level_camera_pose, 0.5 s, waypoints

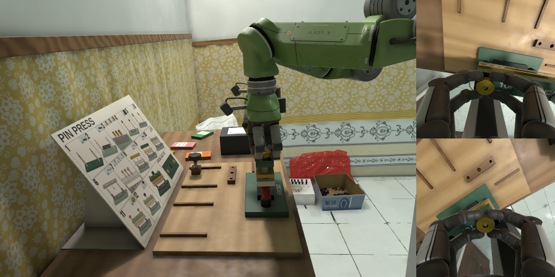R 125 272 823, 0 100 0, 61 0 79, 6, tips 18 -11 130, 18 10 129, -18 9 128, -18 -10 128. L 104 273 665, 0 100 -1, -2 1 100, 8, tips 18 13 130, 18 -12 130, -18 -12 130, -18 12 130. Base. Camera 420, -3 31 95, 100 9 0
R531568456500600500561500579006t500500500i500500500m500500500r500500500 L526568416500600499498501600008t500500500i500500500m500500500r500500500 B500500500

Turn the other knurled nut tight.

R531568455499600500593500536000t501508497i500489495m500490495r500510496 L526568416500600500550500587000t500493497i500511495m500512495r500488494
